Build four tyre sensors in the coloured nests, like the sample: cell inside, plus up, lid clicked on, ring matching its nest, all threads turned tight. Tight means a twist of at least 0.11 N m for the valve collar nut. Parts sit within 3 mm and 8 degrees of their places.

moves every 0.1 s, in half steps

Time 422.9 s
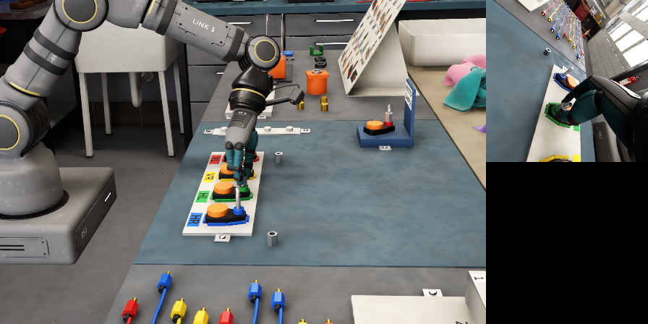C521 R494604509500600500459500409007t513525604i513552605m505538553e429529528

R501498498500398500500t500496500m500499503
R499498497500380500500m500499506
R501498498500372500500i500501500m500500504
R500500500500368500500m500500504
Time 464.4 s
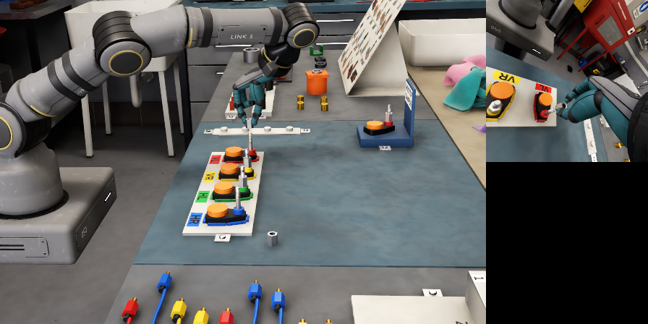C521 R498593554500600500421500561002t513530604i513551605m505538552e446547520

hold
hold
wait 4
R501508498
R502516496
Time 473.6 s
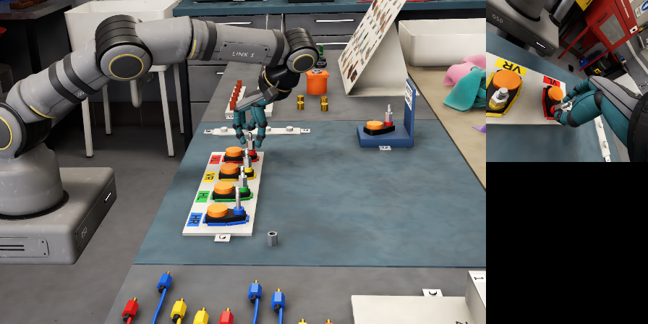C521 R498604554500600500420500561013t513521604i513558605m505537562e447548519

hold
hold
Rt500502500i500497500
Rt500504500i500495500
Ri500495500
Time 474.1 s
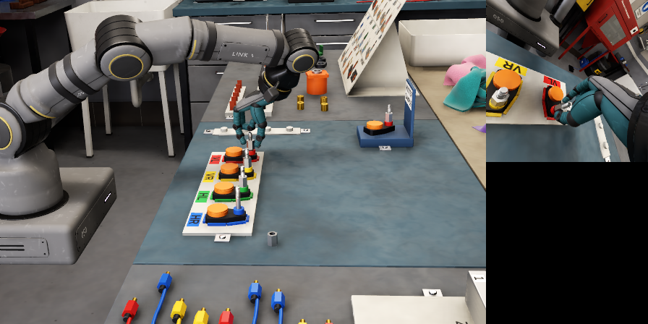C521 R498604554500600500420500560011t513523604i513555605m505537562e447548519

Rt500503500i500495500
Rt499503500i500495500
Ri501494500
Rt500503500i501494500
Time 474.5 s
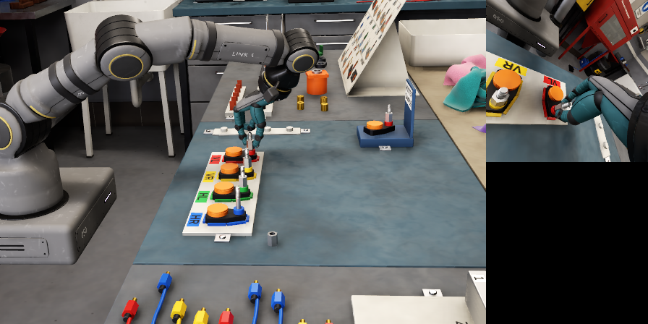C521 R498604554500600500420500560005t513526604i513550606m505537562e447548519

Ri501495498
Rt501509497i501490496m500500498
Rt502516494i503486493m500500497
R501500498500504500500t502516494i503486494
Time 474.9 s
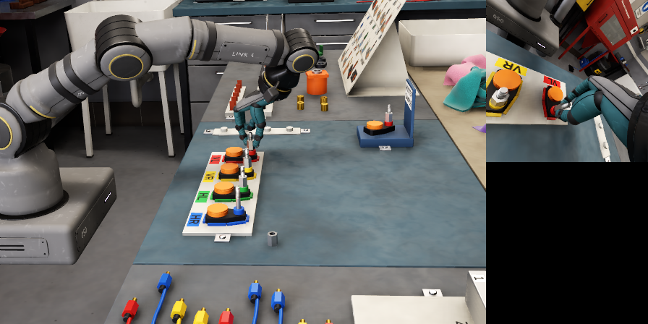C521 R498604554500600500420500560003t513526604i514548605m505537560e447548519

R501502498500520500500t502516495i503485494m500500497
R501504498500544500500i501484494
R501502498500574500500m500500497
R501502498500600500500t503515495
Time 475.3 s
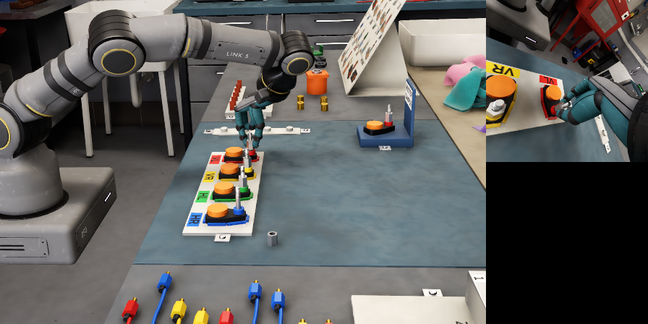C521 R498604554500600500435500576003t512527604i515548605m505537557e443545515

R501502498500618500500
R501502498500628500500t504515495m500500498
R501502498500630500500
R501502498500632500500
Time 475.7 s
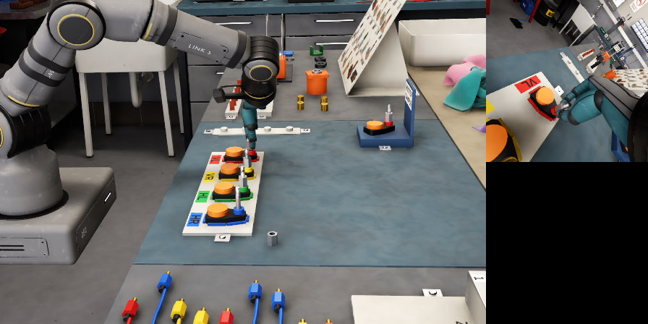C521 R498604554500600499501501600003t511527604i515547605m505537555e429532512

R499502497500632500500t505516495i501486494m500501498
R500502496500630500500
R500502496501624498500
R499502497501614498500
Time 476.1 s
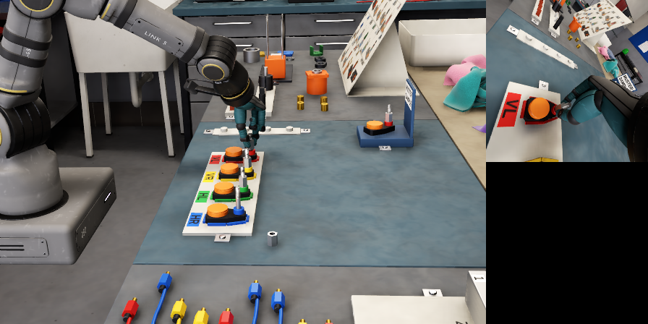C521 R498604554499600499570501572003t512527604i513548605m505538553e414521521

R499502497501596498500
R498502499501580498500
R500502500500564500500
R499502502500556500500
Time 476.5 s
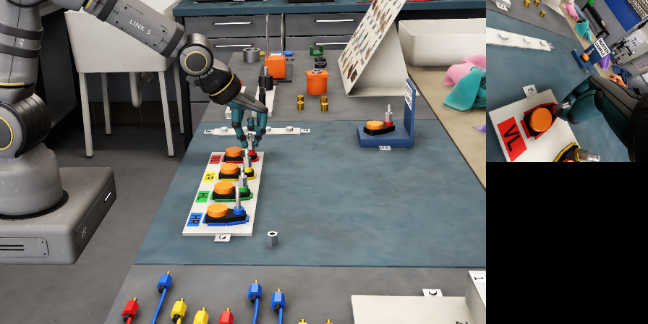C521 R498604553500600500596500527003t513528604i513548605m505538553e408519529

R499502502500556500500
R497502501500560500500
R498502499498574499500
R498502499498590499500
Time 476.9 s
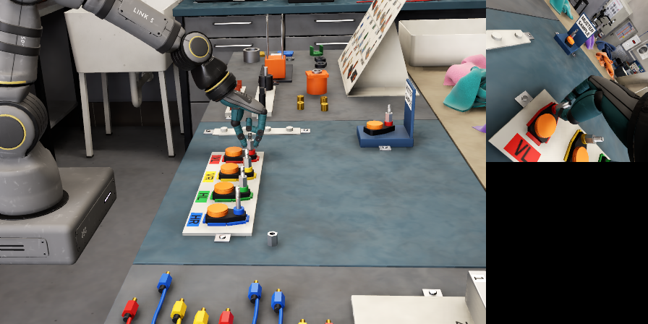C521 R498604554499600501600501492003t513528604i513549606m505538553e407519533

R501502498498608499500
R501502498498622499500
R501502498496630498500
R500502500496632500500
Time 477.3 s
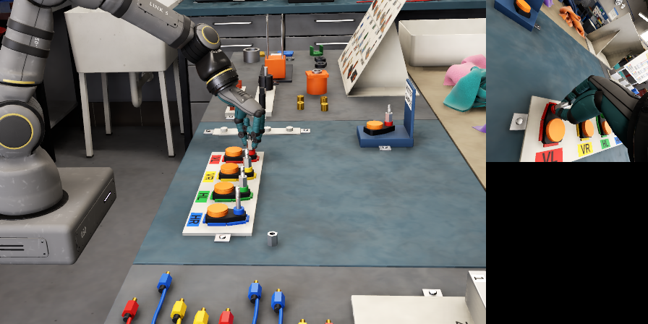C521 R498604553500600501573501432003t514528604i513549605m505538553e414521538

R500502500497628501500
R499502502497622501500
R499502502497604501500
R499502502499582502500
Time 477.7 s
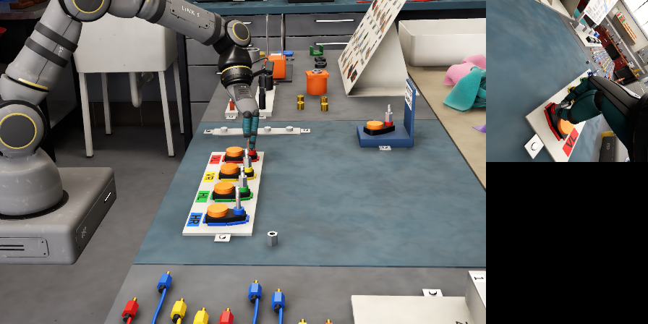C521 R498604553500600500510500400003t514528604i513549605m505538553e427530546

R500502500499550502500
hold
hold
R500502500
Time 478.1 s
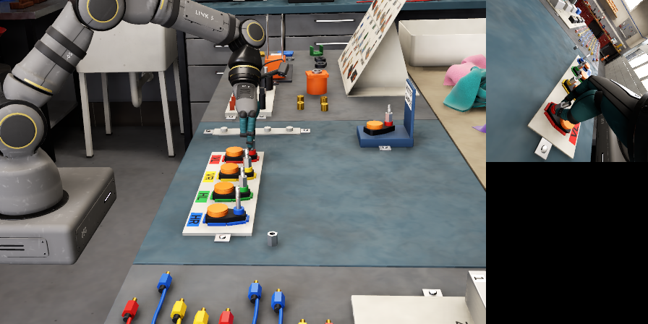C521 R498604554500600500488500401003t514528604i513549605m505538553e431533548

R500502500500500500500
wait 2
R500500500t501507498i502492497
R500498500t499500500i500499500
R500496500500498500500t500499500i500501500
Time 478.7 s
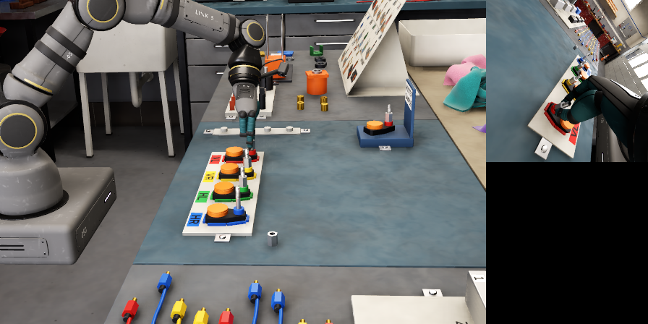C521 R498604554500600500488500401005t514527604i513550606m505538553e431533548

R500498500500492500500t500499500i499501500
R501498498500476500500t500498500i499502500
R501498498500454500500t501497500i500502500
R501498498500426500500t500494500i500507499m500499503
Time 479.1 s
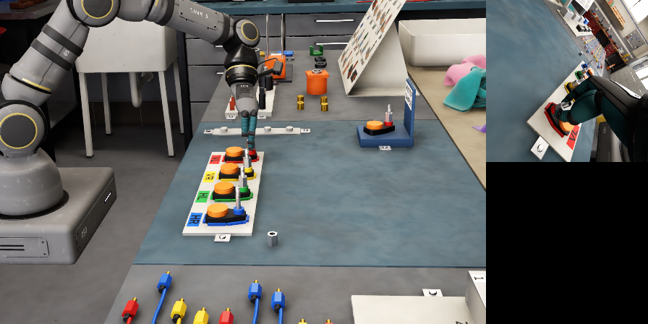C521 R498604554500600500505500400008t514524604i513552606m505538553e429531547

R501498498500400500500t499496500i500506499m500498504
R501498498500382500500i500504500m500499506
R499498497500374500500m500500505
R498498499500372500500m500500505
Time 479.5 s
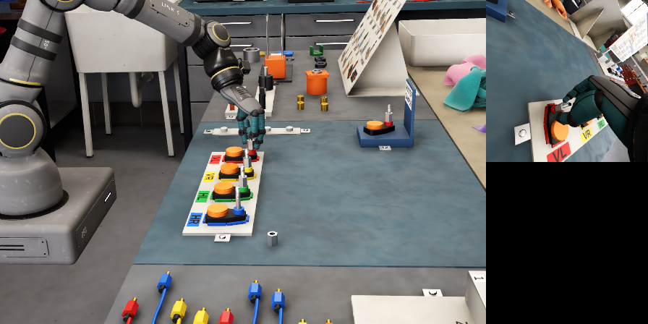C521 R498604554500600500567500426014t513521604i513558606m506536559e417523541

R500500500500372500500m500501503
R500500500502380501500m500500502
R501498498502392501500
R501498498503410499500
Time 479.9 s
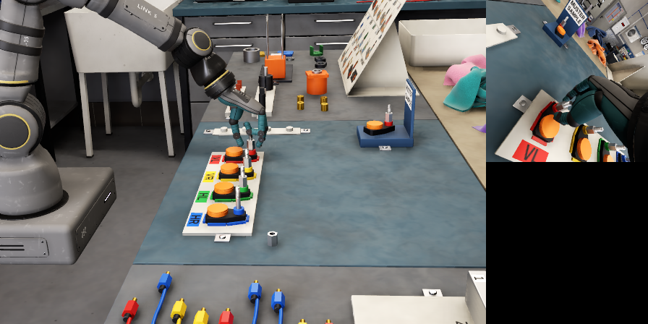C521 R498604554498600499599502486014t513521604i513558606m506536562e408519534

R504496497502426496500
R504498497501438498500
R505498498501444498500
R504498497500444500500
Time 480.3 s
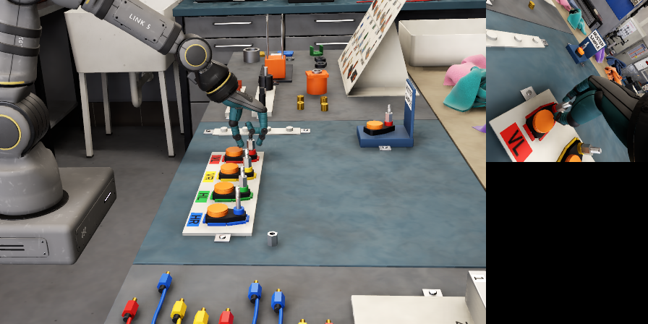C521 R498604554500600499597501524014t513521604i513558606m506536562e406518531

R503500499500438500500
R502500501502422501500
R502498501503406499500
R504496502503388499500e560526440
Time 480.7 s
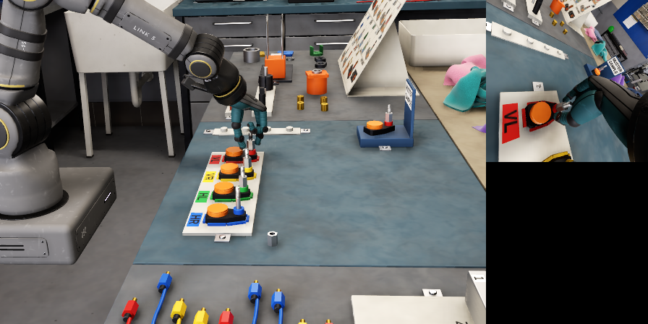C521 R498604554499600499576501565014t513521604i513558606m506536562e411520526

R502496501503378499500
R502498501503372499500
R501500498502370501500
R499502497502368501500
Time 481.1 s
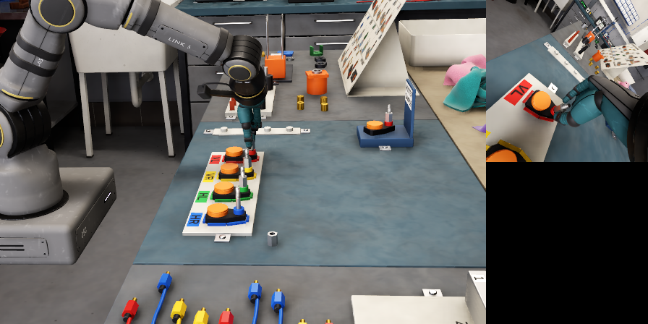C521 R498603554500600500511500599014t513521604i513558606m506536562e424527516

R499502497500368500500
R497502496500372500500
R499502497497380501500
R499502497497398501500
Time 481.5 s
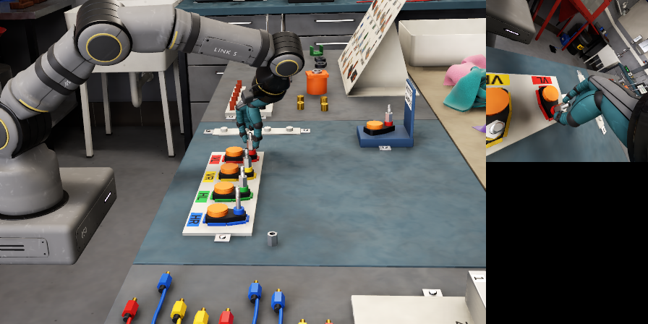C521 R498604554501600501441500580014t513521604i513558606m506536562e440541515

R498502499497420501500
R498500499499452502500
hold
hold
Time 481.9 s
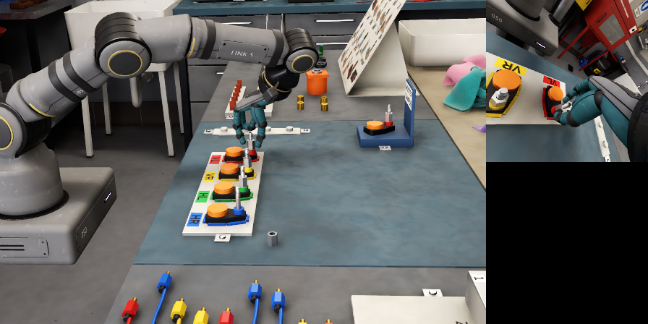C521 R498604554500600500421499561014t513521604i513558606m506536562e446547519

R500500500498498499500
hold
hold
Rt500505500i500494500
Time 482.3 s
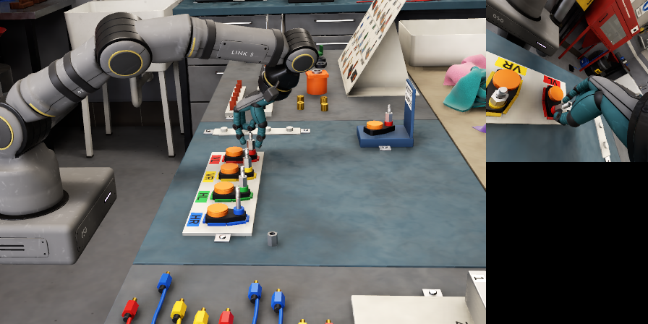C521 R498604554500600500420500560014t513521604i513558606m506536562e446548520

hold
Ri500494500
Rt500504500i501493500
Rt500504500i501494500
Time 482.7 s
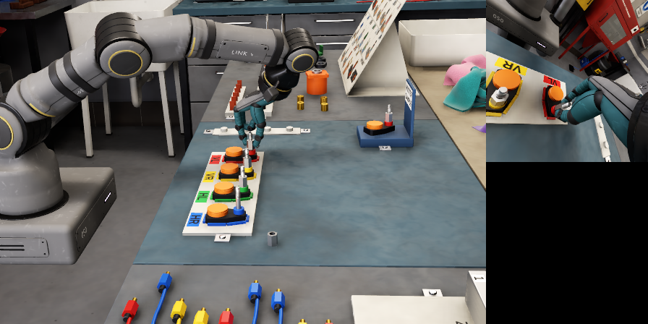C521 R498604554500600500420500560005t513526605i513550606m506536562e446547520

Rt500502500i501494500
Rt500505498i501493497
Rt501511496i502487494m500500498
Rt502517494i503484492m500500497
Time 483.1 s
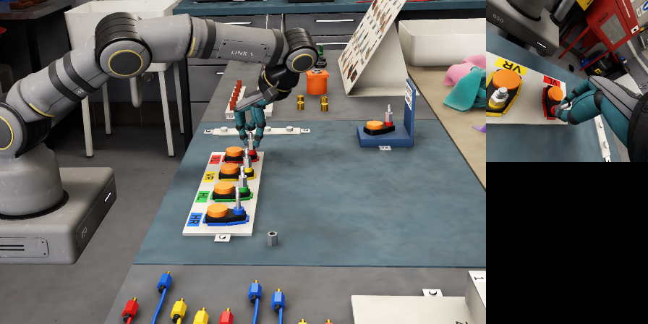C521 R498604554500600500420500560003t513526604i514548605m506536561e446547520

Rt501517494
R499500497500510500500i502485494m500500497
R499502497500530500500m500500497
R501504498500560500500t503516495
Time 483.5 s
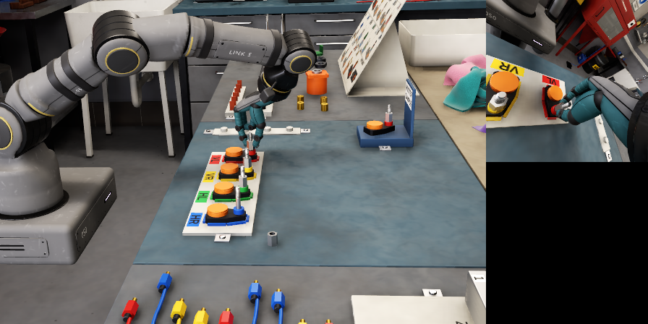C521 R498604554500600499427500568002t511527604i516548605m506536557e445546519

R500502500500588500500m500500497
R501502498500610500500
R501502498502624501500
R501502498503630499500t506516495m500501498
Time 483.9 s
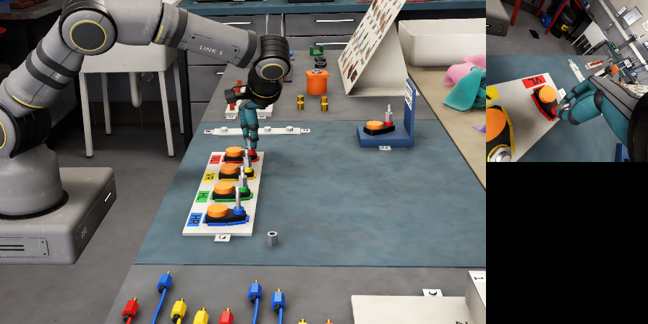C521 R498604554500600499482501598003t511527604i516547605m506536555e435536514

R501502498501630498500
R499502497500630500500
R499502497500630500500
R500502496500628500500
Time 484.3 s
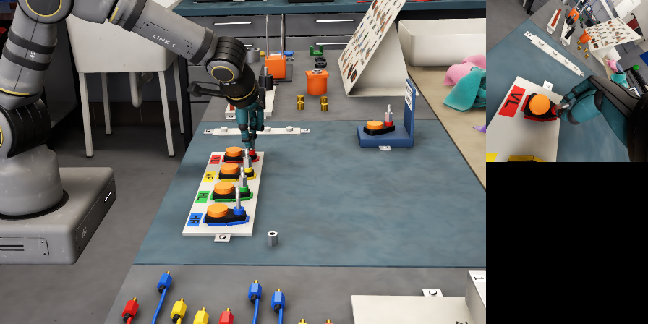C521 R498604554499600499556501583003t512527604i515548605m506537553e419524518

R499502497500620500500
R499502497501604498500
R498502499501586498500
R498502499501570498500t506515494i501484493m500500499
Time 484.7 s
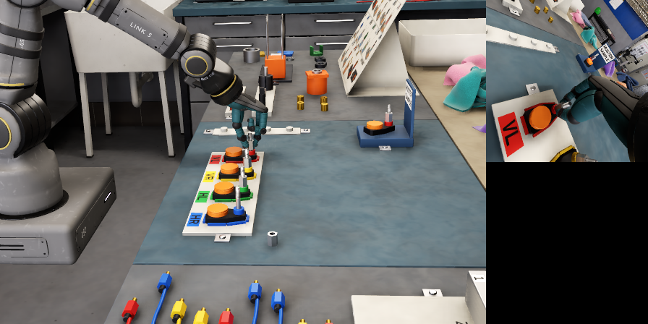C521 R498604553499600500593501536003t513528604i515549606m506537553e409519528

R499502502500558500500
R499502502500554500500
R499502502498556499500
R499502502497566501500
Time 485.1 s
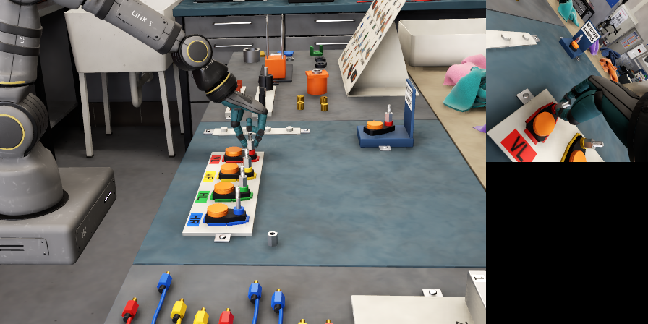C521 R498604553499600501600501503002t514528603i516549606m506537553e407518532

R500502500497582501500
R500502500498598499500
R500502500496614498500t505514496i500482493
R502502501496624498500
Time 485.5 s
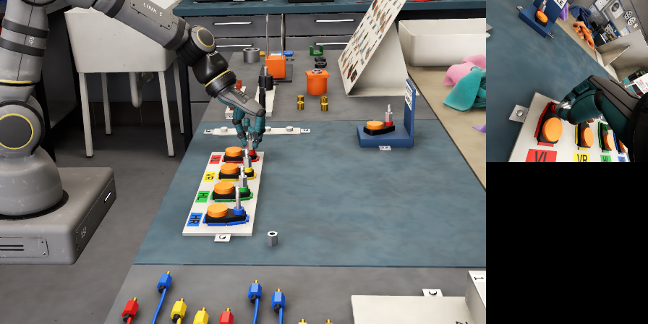C521 R498604553499600501585501447003t516528604i513549605m506537552e410520536

R500502500496630498500
R499502502498630499500t503515495i503485494
R499502502497628501500
R501502503497614501500
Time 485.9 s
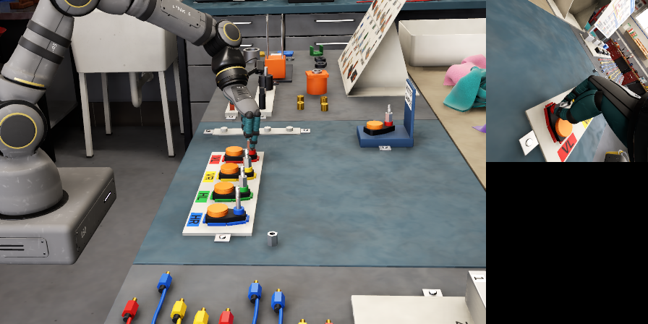C521 R498604553501600501525501403003t517527604i514548606m506537552e422526544

R499502502496594503500t501516494
R499502502499564502500
R499502502499536502500
hold
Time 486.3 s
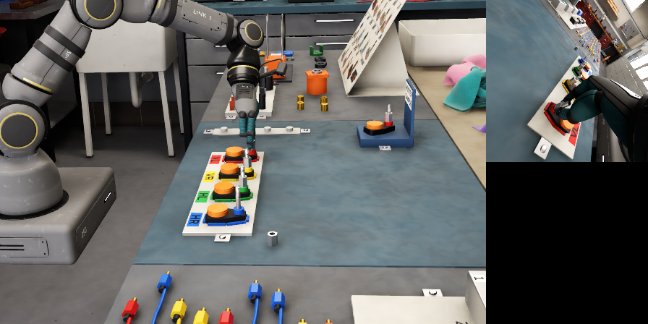C521 R498604554500600500488500401003t516528604i514549606m506537552e430533548

hold
hold
R503500499t500511496i501487495
R503498499t500504499i500496499
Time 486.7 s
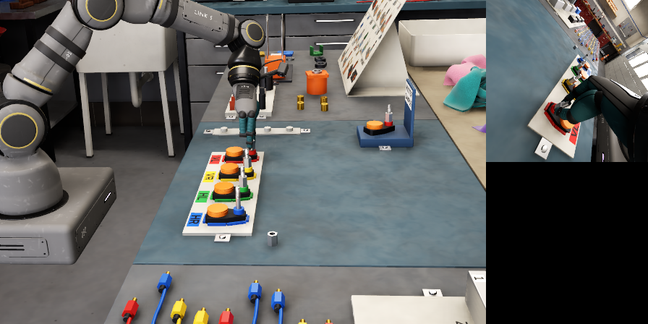C521 R498604554500600500487500401003t516527604i513549606m506537552e431533549

R501496498500498500500t500499500i500501500
R500498500500492500500i501501500
R500498500500476500500t501498500i501502500
R500498500500454500500t500498500i500502500
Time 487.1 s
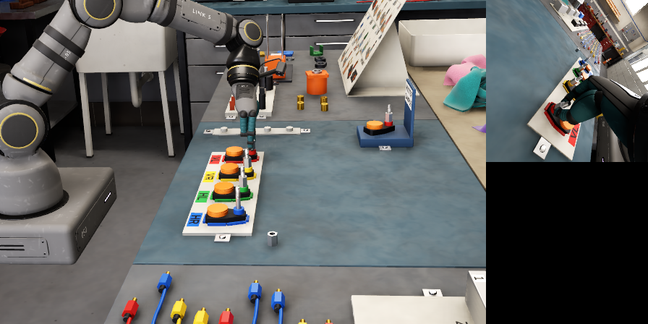C521 R498604554500600500495500400007t517525604i514551606m506537552e430532548

R501498498500424500500t500494500i500507499m500500502
R501498498500400500500t498495500i499508499m500500505
R501498498500382500500t497497500i499505499
R501498498500374500500m500500505
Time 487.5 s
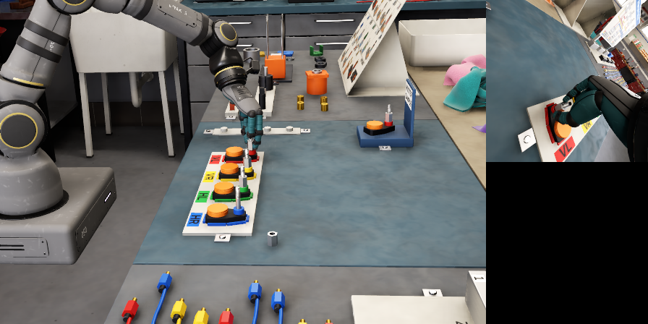C521 R498604554500600500552500414015t514521604i513558605m506537557e420525544

R501500498500372500500i500499500m500500505
R500500500500372500500t499500500
R500500500500380500500
R500498500502392501500m500500501
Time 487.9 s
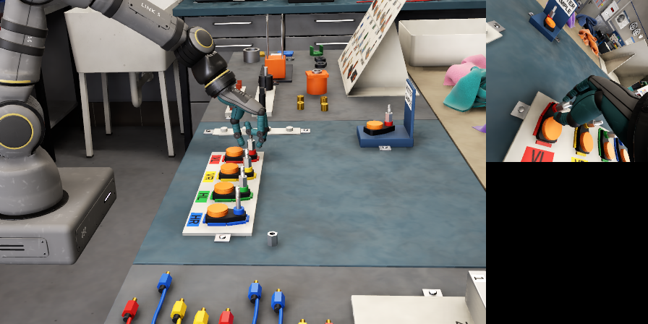C521 R498604554499600499596501472014t513521604i513558605m506537561e409519536

R501498498501410498500m500500501
R504496497501426498500
R504498495501438498500
R504498497501444498500
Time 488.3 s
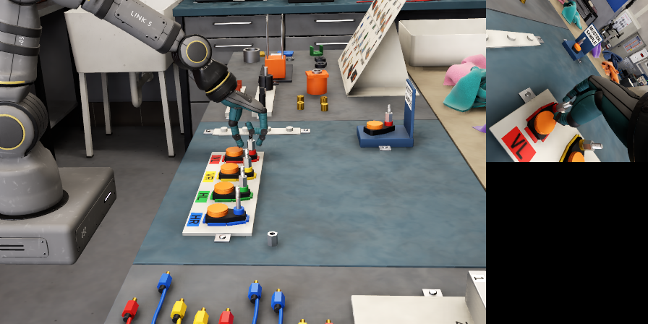C521 R498604554499600499599501516014t513521604i513557605m506537562e406518532

R504498497500444500500
R503498499500438500500
R502500501502424501500
R502498501503406499500
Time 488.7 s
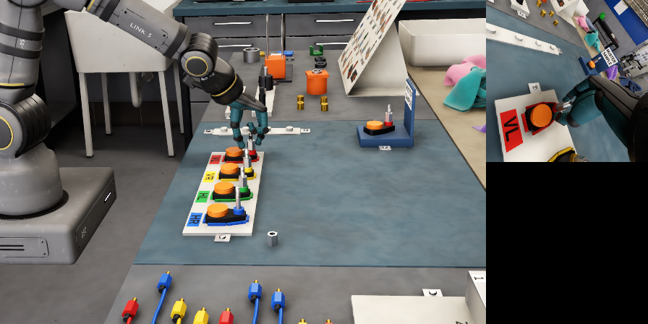C521 R498604554499600499585501552014t513521604i513557605m506537562e409519528

R502498501503388499500
R502496501503376499500
R502498501502370501500
R500500500502370501500
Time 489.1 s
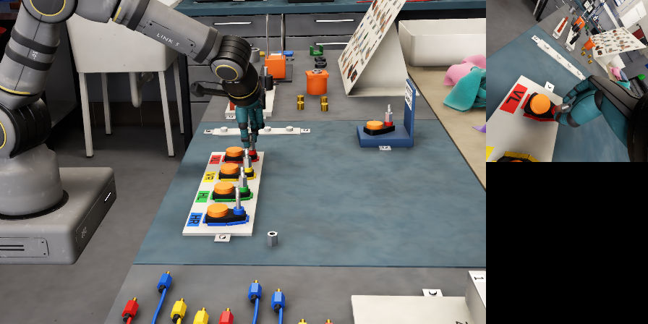C521 R498604554500600499530500595014t513521604i513557605m506537562e420524520

R499502497502370501500
R498502499500370500500
R499502497500372500500
R499502497499378502500
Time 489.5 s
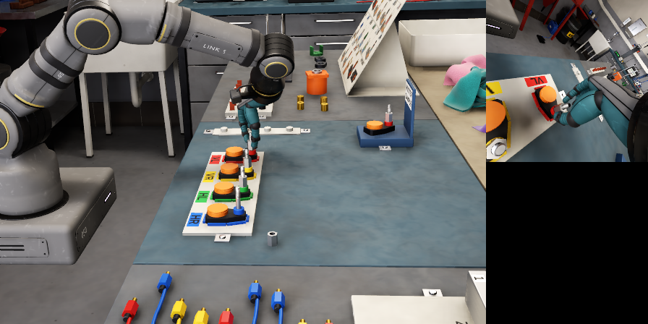C521 R498604554501600501455500589014t513521604i513557605m506537562e436536516

R499502497499398502500
R499502497497420501500
R498500499497452501500
hold
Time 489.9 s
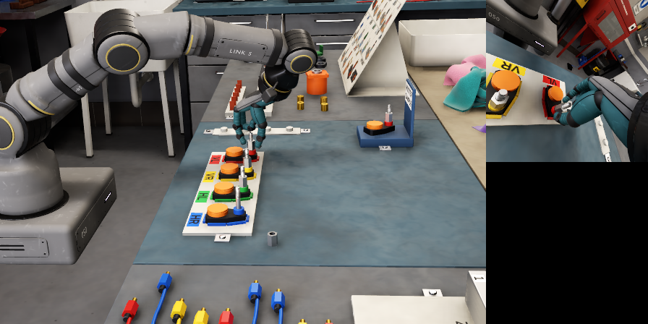C521 R498604554500600500421500562014t513521604i513557605m506537562e446546521

hold
R498500499500498500500
hold
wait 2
Rt500504500i500497500
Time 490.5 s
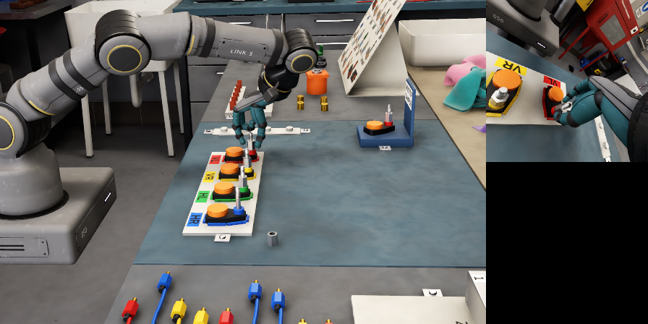C521 R498604554500600500420500560014t513521604i513557605m506537562e446547521

hold
Rt500504500i500496500
Rt500503500i500496500
Rt500503500i500496500
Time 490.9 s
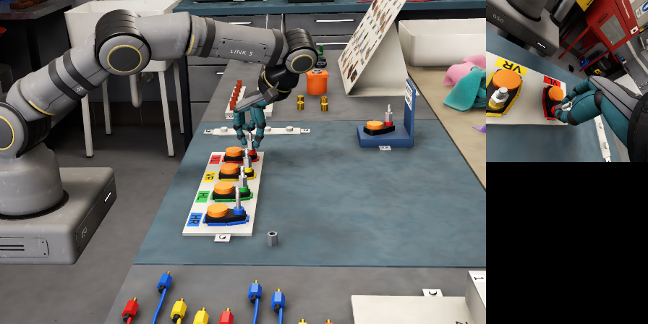C521 R498604554500600500420500560007t513525604i513553605m506537562e446547521

Rt499503500i500496500
Rt499501500i500496500
Rt499499500i500496500
Rt500505499i500496499
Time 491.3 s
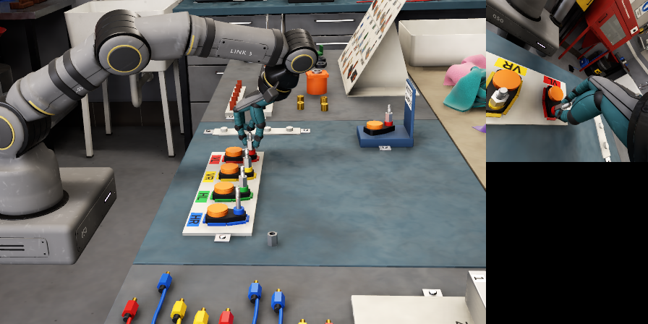C521 R498604554500600500420500560006t513525605i513550606m506537562e446547521

Rt501512496i502491496m500500498
Rt502518494i503486494m500500497
hold
R501500498500512500500m500500497
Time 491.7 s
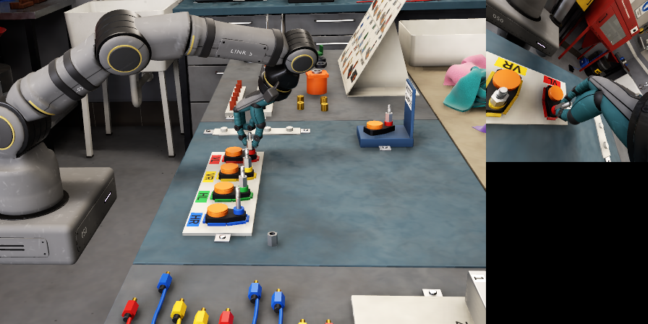C521 R498604554500600500420500560003t513528604i515549605m506537559e446547521

R501504498500532500500t501515495
R501504498500560500500m500500497
R500502500500588500500
R500502500500610500500
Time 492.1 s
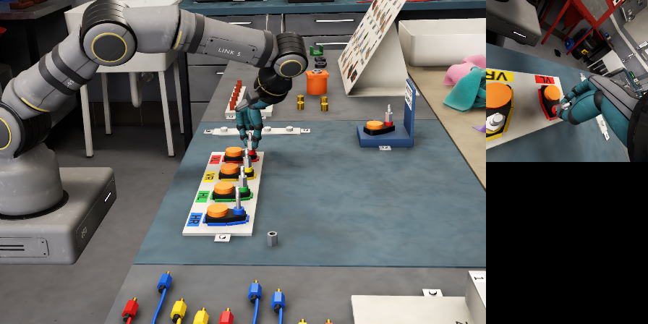C521 R498604554500600500448500585002t511528604i515549605m506537556e442542518

R501502498500624500500t505515495m500500498
R501502498500630500500
R502502496500630500500
R501502498501630498500m500500498
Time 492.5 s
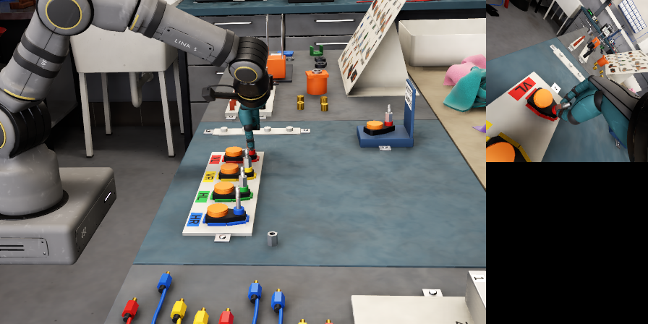C521 R498604554499600499521501598003t512528604i515549605m506537554e427528517

R501502498501630498500
R502502496501628498500
R500502496500620500500
R499502497500604500500
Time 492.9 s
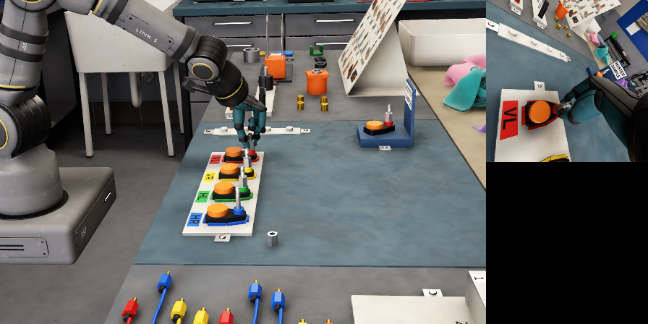C521 R498605554499600499582501557002t512528604i515549605m506537553e412520525

R500502500500584500500t506515495m500501500
R502502501501568498500
R501502503499556497500
R499502502498554499500
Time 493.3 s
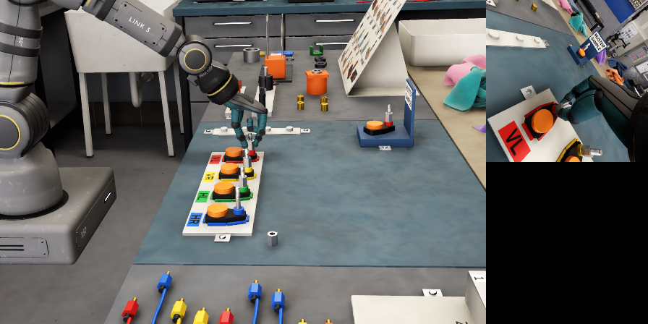C521 R498604553500600500598500519003t513528604i515549605m506538553e407519531

R499502502500554500500
R500502500499564502500
R500502500497580501500
R503502499496598500500
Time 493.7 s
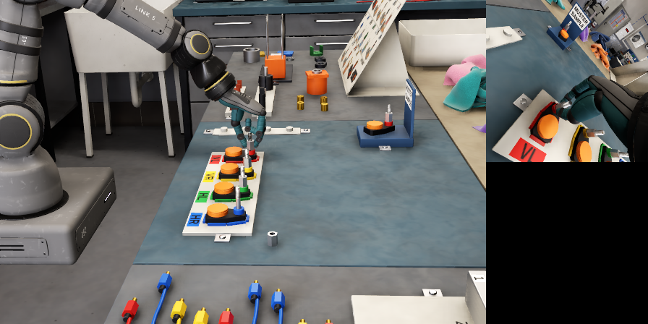C521 R498605554499600501598501479003t513529604i515550605m506538553e407519534

R503502499496614498500
R503502499496626498500
R501502498496630498500
R500502500496630500500
